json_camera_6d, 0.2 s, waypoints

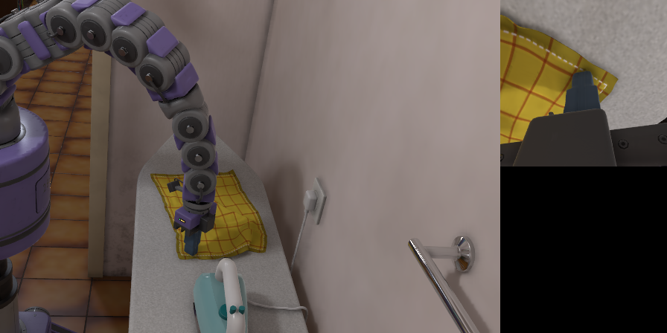R -142 198 1323, -16 86 49, -57 33 -75, 0. Base. Camera 1742, 16 -85 -49
{"arm": {"position": [-0.142, 0.198, 1.323], "rotation": [0.810, 0.396, -0.433, -0.566, 0.332, -0.755], "gripper": 0.000}, "base": [0.000, 0.000, 0.000]}

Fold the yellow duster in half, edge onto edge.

{"arm": {"position": [-0.142, 0.200, 1.324], "rotation": [0.810, 0.396, -0.433, -0.566, 0.332, -0.755], "gripper": 0.000}, "base": [0.000, 0.000, 0.000]}
